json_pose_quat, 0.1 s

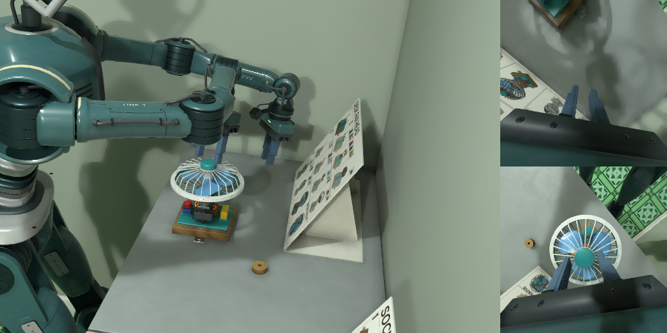R 400 78 199, -15 -14 -98, -70 71 0, 47. L 578 238 112, -16 -5 -99, -27 96 0, 21. Base. Camera 273 -1269 882, 15 87 -46, 99 -13 8
{"right": {"position": [0.400, 0.078, 0.199], "rotation": [0.098, 0.379, -0.919, 0.038], "gripper": 0.047}, "left": {"position": [0.578, 0.238, 0.112], "rotation": [0.083, 0.135, -0.987, 0.013], "gripper": 0.021}, "base": [0.000, 0.000, 0.000]}

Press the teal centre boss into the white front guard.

{"right": {"position": [0.388, 0.049, 0.215], "gripper": 0.067}}
